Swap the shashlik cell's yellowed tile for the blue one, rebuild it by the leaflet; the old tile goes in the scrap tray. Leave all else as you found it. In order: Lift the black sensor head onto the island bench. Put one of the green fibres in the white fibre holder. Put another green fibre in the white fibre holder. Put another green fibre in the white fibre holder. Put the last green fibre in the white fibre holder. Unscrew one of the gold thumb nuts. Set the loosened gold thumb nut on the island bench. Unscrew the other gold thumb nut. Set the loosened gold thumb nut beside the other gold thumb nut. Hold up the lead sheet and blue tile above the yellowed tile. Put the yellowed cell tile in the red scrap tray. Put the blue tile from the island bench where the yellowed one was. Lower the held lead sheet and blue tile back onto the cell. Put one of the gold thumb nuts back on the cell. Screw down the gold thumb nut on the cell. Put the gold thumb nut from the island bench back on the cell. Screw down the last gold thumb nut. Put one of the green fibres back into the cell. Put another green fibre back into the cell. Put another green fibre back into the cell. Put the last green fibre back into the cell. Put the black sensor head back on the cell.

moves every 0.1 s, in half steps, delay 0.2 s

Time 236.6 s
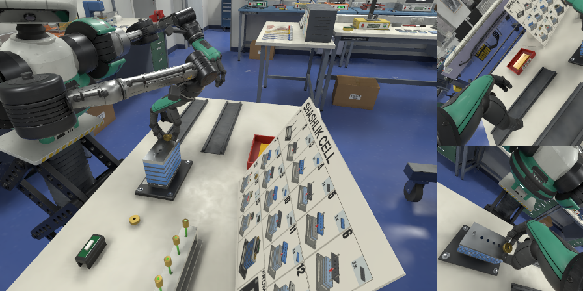C534 R463596407500600501408500538021t515529625i524565625m507565626r490541566l479539559e421549353 L490582477499600501417499556077t515499624i524407625m507407626r490460566l478461559e420554556

R500500500500508500500t500502499i500499500m500497499
R500500500500518500500t501506498i500498499m500495498
R500500500500532500500t501511498i499497499m499493498r500500497l501501498
R499500498499562498500t501512497i499496498e472496451
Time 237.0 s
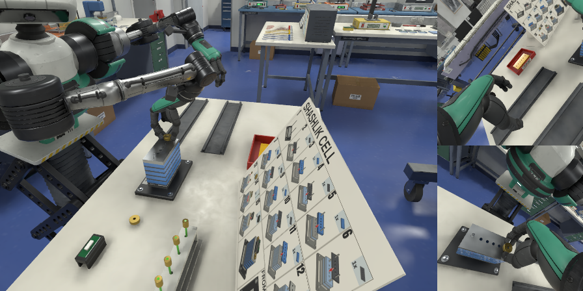C534 R463596407500600501410499544019t515529624i524562626m507564626r490541566l479539559e420550351 L489582477499600501417499556077t515499624i524407625m507407626r490460566l478461559e420554556

R499500498499590498500r500500497l501501497
R499500498502606499500i499495498r500500497e441490419
R499498498502610499500t502511497m500493497l500500498
R499498498502610499500r500500497l500500498
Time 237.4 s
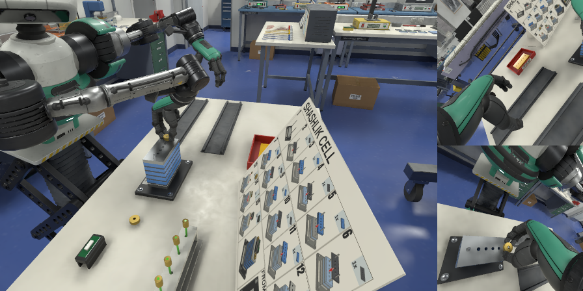C534 R463596407501600500442500581016t514531624i524562625m506564626r490541563l479540557e412549338 L490582477499600501417499556077t515499624i524407625m507407626r490460566l478461559e420554556

R499500498502608499500l500500498e432470443
R499498498502604499500r500501497l500501498
R499498498502600499500e447440474
R498498501502592499500i499494498r500501497l500501498e457426491
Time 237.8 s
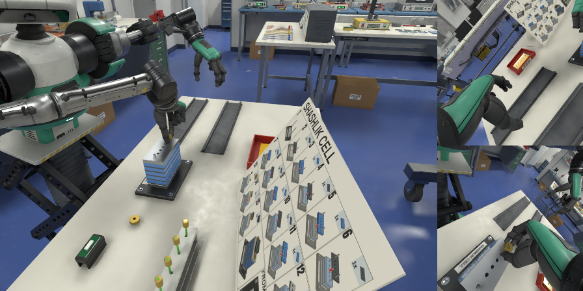C534 R463596407500600500525500597016t515532624i524563625m506563625r490541559l479540554e398543326 L489582477499600501417499556077t515499624i524407625m507407626r490460566l478461559e420554556

R498498501502584499500
R498498501499578498500e484420524
R498500501499578498500r499501499l500501499e499448524
R498500501498578501500e515488517
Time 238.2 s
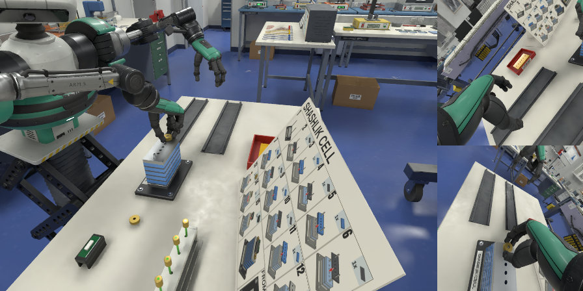C534 R463596407500600501572499570016t515532624i524562625m506563625r490542557l478541552e392528327 L489582477499600501417499556077t515499624i524407625m507407626r490460566l478461559e420554556

R499500503500584500500e531510516
R499500503497594499500
R499500503497604499500
R499500503497608499500
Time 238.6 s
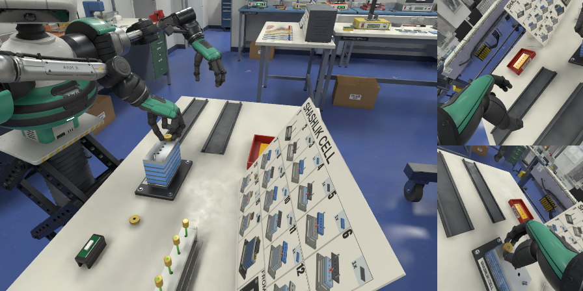C534 R463596408500600502599500510016t514532624i524562625m506564625r490542556l478542551e397526332 L490582476499600501417499556077t515499624i524407625m507407626r490460566l478461559e420554556

R499500503497608499500e563478588
R499500503497608499500
R499500503498610501500e557496592
R501500502498610501500e546494589
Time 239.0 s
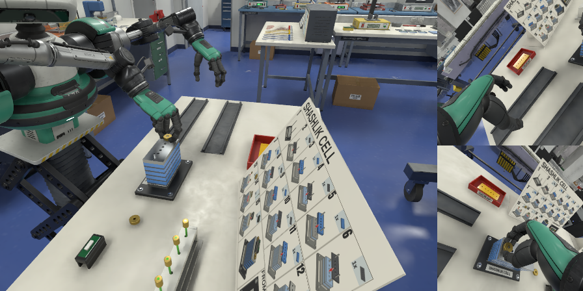C534 R463596408501600502584501446016t514532624i524562625m506564625r490542556l478542551e410522348 L489582477499600501417499556077t515499624i524407625m507407626r490460566l478461559e420554556

R500500500497608502500
R498500501497608502500e534514571
R498500501499602503500e527518556
R498500501500586500500e524532532
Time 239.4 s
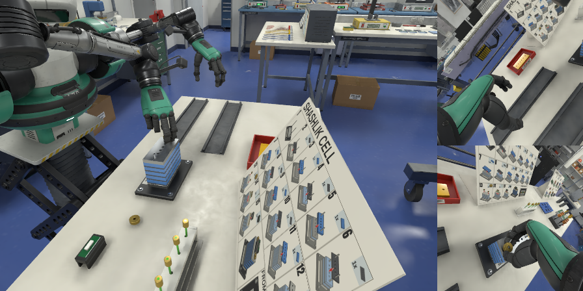C534 R463596408501600501522501402016t515532624i524562625m506563625r490542556l478542551e418523364 L489582477500600501417499556077t515499624i524407625m507407626r490460566l478461559e420554556

R498500501500572500500
R498500501499562503500e503490536
R500500500499538503500e492464540
R500498500500514500500
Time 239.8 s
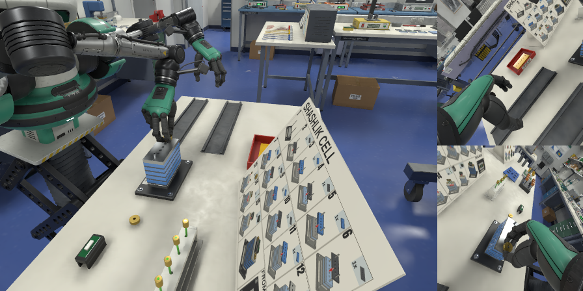C534 R463597408500600501462501407016t515532624i524562625m506563625r490542556l478542551e421526371 L490582477499600501417499556077t515499624i524407625m507407626r490460566l478461559e420554556

hold
Ri498493498r500501500
Rt501508498i498495499m500496499
R497498499500496500500t500503500i500498500m500499500r500500499
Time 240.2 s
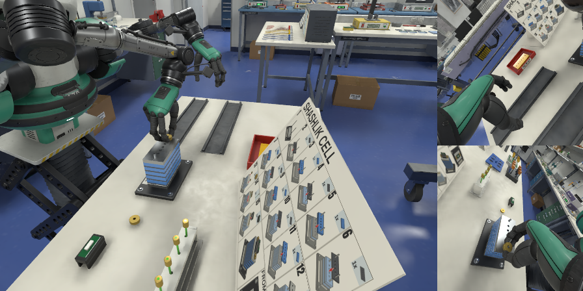C534 R463597408500600501452501412016t515532624i524563625m506563625r490542556l478542551e420523373 L489582477499600501417499556077t515499624i524407625m507407626r490460566l478461559e420554556

R499498498500490500500t500499500i501501500m500501500r500499500e502508487
R499498498500482500500t500499500i500502500m500501500e501510483
R499500498500470500500t500499500i500502500m500502500e502516477
R499500498499440498500t500498500i500503500m500502500
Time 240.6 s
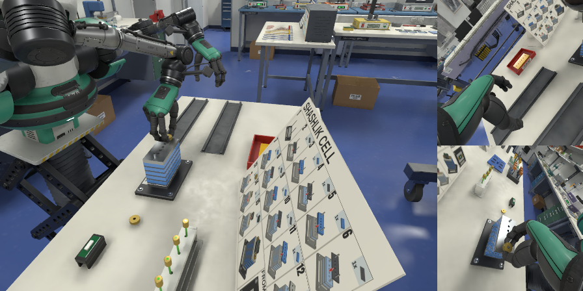C534 R463596408500600501456501410019t516530625i525564625m506564626r490542556l478542551e420524371 L489582477499600501417499556077t515499624i524407625m507407626r490460566l478461559e420554556

R499500498500410500500t500497500i500503500m500504500
R497498499500394500500t500497499e471468457
R497498499500392500500t499497499
R497498499500392500500r500499502l500499502
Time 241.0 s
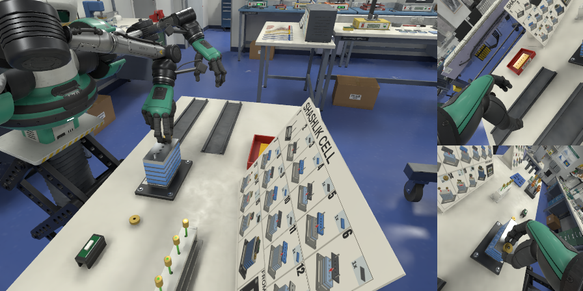C534 R463597408500600501504501400025t516527625i525567625m506567626r490542556l478542551e417522364 L490582477499600501417499556077t515499624i524407625m507407626r490460566l478461559e420554556

R498498501502392499500i500501500r500499503
R500500500502392499500i499501500r500499507l501498505
R499500498500392500500r500499506l501499503
R499500498500392500500e440520410
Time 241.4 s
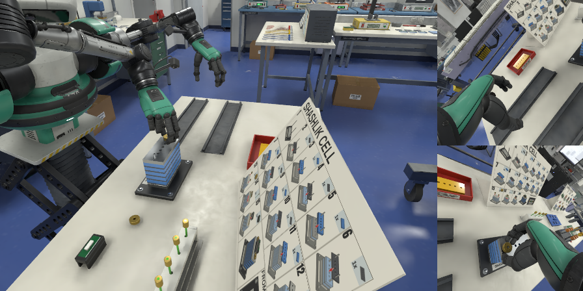C534 R463596408500600501573501432028t515525624i524568625m506569626r490541558l478541553e409520349 L489582477499600501417499556077t515499624i524407625m507407626r490460566l478461559e420554556

R499498498502392499500r500500502l500500502
R499498498502396499500r500500502e439532425
R500500496503400501500r500500502
R501500497503406501500l500500502
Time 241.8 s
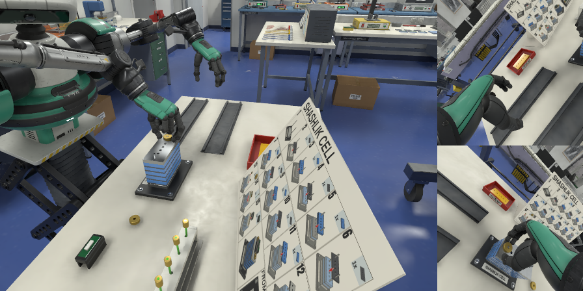C534 R463596408500600500600500503029t515525624i524568625m506569626r490540564l478540557e397526332 L489582477499600501417499556077t515499624i524407625m507407626r490460566l478461559e420554556

R503500498503412501500
R503500498503416501500e494534483
R503500498503420501500l501499501
R503498498503420501500
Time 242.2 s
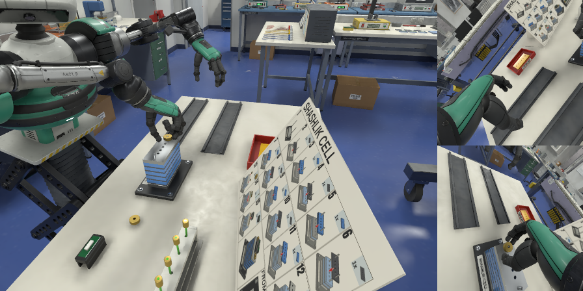C534 R463596407501600499577500564029t515525624i523568625m506569626r490540566l478540559e393533325 L489582477499600501417499556077t515499624i524407625m507407626r490460566l478461559e420554556

R502500499501414502500e536558509
R502500499501402502500
R501500502501394502500e564542543
R501500502501390502500
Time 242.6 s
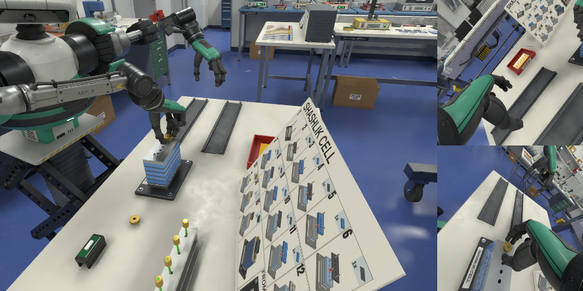C534 R463596406501600500518500598029t515525624i523568625m506569626r490540566l479539560e399544327 L489582477500600501417499556077t515499624i524407625m507407626r490460566l478461559e420554556

R501500502500390500500e570520567
R501500502500390500500
R501500502498390501500e565504587
R501500502497390502500
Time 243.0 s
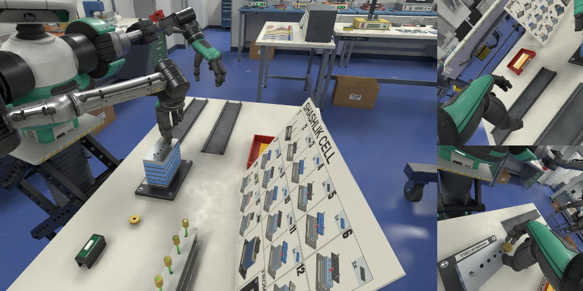C534 R463596407501600501451499587029t515525624i523568625m506569626r490540566l479539560e413549339 L490582477499600501417499556077t515499624i524407625m507407626r490460566l478461559e420554556

R501500502497414502500
R498500501498456501500
hold
hold
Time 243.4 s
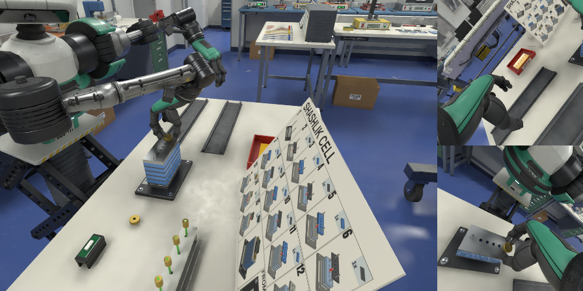C534 R463596407500600502408499538029t515525624i523568625m506569626r490540566l479539560e421550353 L490582477499600501417499556077t515499624i524407625m507407626r490460566l478461559e420554556

hold
R501498502498502501500t500503500i500496500m501494499
R501498502498504501500
R500500500499506498500t500503501i500496500m500495500e497492495
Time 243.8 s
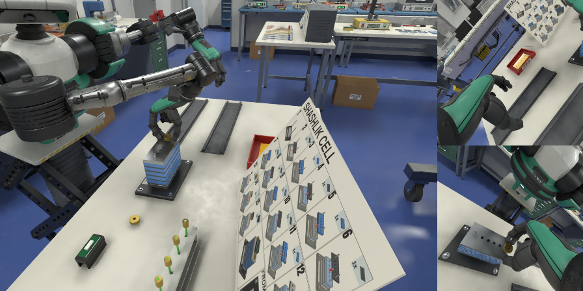C534 R463596407500600502407500537029t515525624i523568625m506568626r490540566l479539560e421550353 L489582477500600501417499556077t515499624i524407625m507407626r490460566l478461559e420554556

R499500498499506498500t500503501i500496500m500501500
R501500497500508500500t500503500i500496500m500501500
R502500499500510500500t500505500i500495500
R500500500500518500500t500505500i500500499
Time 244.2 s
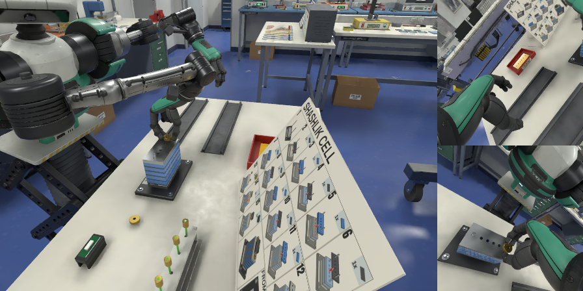C534 R463596407501600501408500540020t515528625i524563625m506565625r490540566l479539560e421549352 L489582477500600501417499556077t515499624i524407625m507407626r490460566l478461559e420554556

R500500500500532500500t499500500i500499500
R499500498502562499500t500504499i499496499m500497499e471500450
R499500498502590499500t501508497i499494499m500495498r500500498l500500498
R499500498500606500500t502512497i499492498m499494498r500500497e442494421
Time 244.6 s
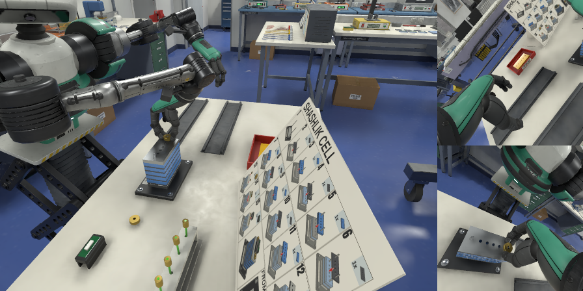C534 R463596407500600500417500556019t514530625i524563626m507566626r490540566l479539560e418549347 L489582477499600501417499556077t515499624i524407625m507407626r490460566l478461559e420554556

R500500500500610500500l501500497
R500498500502610499500t503510497r500500497e428478429
R499498498502608499500i498493498r500500497l501501497
R499498498502604499500e436452457
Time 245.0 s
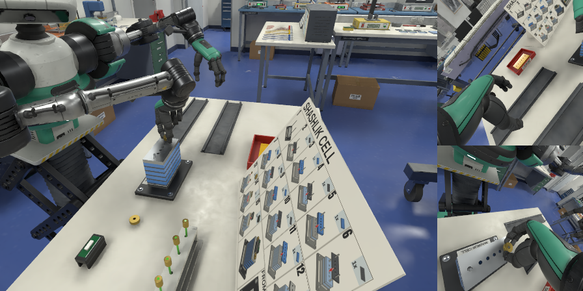C534 R463596407500600500478501597016t514532624i525562626m506564625r490540563l479539557e405547331 L489582477499600501417499556077t515499624i524407625m507407626r490460566l478461559e420554556

R500500500501600497500r500500497l500500498
R500498500501592497500l500500498e457426491
R500498500502584499500r500501497l500500498e470418509
R500498500502578499500
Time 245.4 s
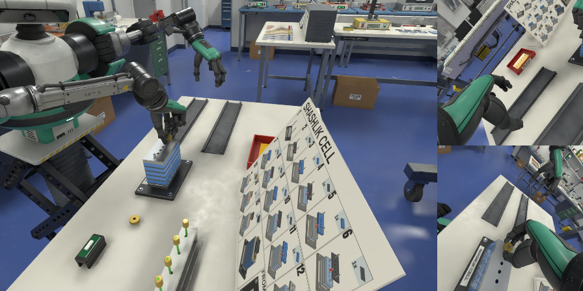C534 R463596407500600500549500587016t515532624i524562626m506563625r490540560l479540554e394535325 L489582477499600501417499556077t515499624i524407625m507407626r490460566l478461559e420554556

R498500501500578500500t501510497i498492497m501497499l500501498e498450523
R499500503500580500500e516494514
R499500503500584500500r500501499e531512516
R499500503500594500500
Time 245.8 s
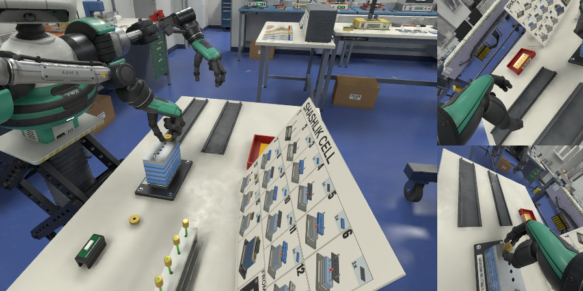C534 R463596407500600501591499542016t514532624i524562625m506564625r490541557l478541552e393526329 L489582477499600501417499556077t515499624i524407625m507407626r490460566l478461559e420554556

R499500503498604501500
R499498503498610501500r499501499l500501500
R499500503498610501500e564476589
R500500500498610501500
